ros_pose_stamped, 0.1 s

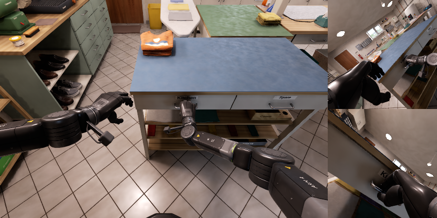R 668 -101 758, 74 -1 -67, 67 0 74, 0, tips 15 38 124, 20 51 124, 5 50 124, -12 52 121, -27 52 109. L 459 141 962, 42 -21 -88, -79 40 -47, 50, tips 15 -14 124, 21 -79 125, 4 -79 125, -12 -80 122, -28 -81 109. Base. Head 0 46. Camera 90 2 1387, 67 0 -74, 0 -100 0
right_pose: {position: {x: 0.6685, y: -0.1008, z: 0.7580}, orientation: {x: 0.647, y: 0.646, z: 0.283, w: 0.288}}
right_gripper: {position: 0.0000}
right_thumb: {thumb_x: 0.0151, thumb_y: 0.0377, thumb_z: 0.1239}
right_index: {index_x: 0.0204, index_y: 0.0507, index_z: 0.1243}
right_middle: {middle_x: 0.0047, middle_y: 0.0505, middle_z: 0.1239}
right_ring: {ring_x: -0.0125, ring_y: 0.0522, ring_z: 0.1211}
right_little: {little_x: -0.0271, little_y: 0.0517, little_z: 0.1092}
left_pose: {position: {x: 0.4592, y: 0.1413, z: 0.9621}, orientation: {x: -0.507, y: 0.827, z: -0.204, w: 0.128}}
left_gripper: {position: 0.0498}
left_thumb: {thumb_x: 0.0146, thumb_y: -0.0143, thumb_z: 0.1242}
left_index: {index_x: 0.0210, index_y: -0.0793, index_z: 0.1253}
left_middle: {middle_x: 0.0037, middle_y: -0.0790, middle_z: 0.1254}
left_ring: {ring_x: -0.0124, ring_y: -0.0800, ring_z: 0.1215}
left_little: {little_x: -0.0280, little_y: -0.0815, little_z: 0.1094}
base: {forward: 0.0000, left: 0.0000, turn_left: 0.000}
head: {pan: -0.001, tilt: 0.799}

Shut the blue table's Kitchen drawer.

right_pose: {position: {x: 0.6686, y: -0.1019, z: 0.7589}, orientation: {x: 0.649, y: 0.644, z: 0.286, w: 0.287}}
right_thumb: {thumb_x: 0.0146, thumb_y: 0.0371, thumb_z: 0.1239}
right_index: {index_x: 0.0204, index_y: 0.0508, index_z: 0.1243}
right_ring: {ring_x: -0.0135, ring_y: 0.0528, ring_z: 0.1211}
right_little: {little_x: -0.0276, little_y: 0.0522, little_z: 0.1092}
left_pose: {position: {x: 0.4591, y: 0.1411, z: 0.9621}, orientation: {x: -0.507, y: 0.827, z: -0.204, w: 0.129}}
left_gripper: {position: 0.0496}
left_thumb: {thumb_x: 0.0147, thumb_y: -0.0141, thumb_z: 0.1242}
left_index: {index_x: 0.0210, index_y: -0.0789, index_z: 0.1253}
left_middle: {middle_x: 0.0037, middle_y: -0.0791, middle_z: 0.1253}
left_ring: {ring_x: -0.0124, ring_y: -0.0803, ring_z: 0.1215}
left_little: {little_x: -0.0280, little_y: -0.0817, little_z: 0.1094}
base: {forward: 0.0001, left: 0.0000, turn_left: 0.000}
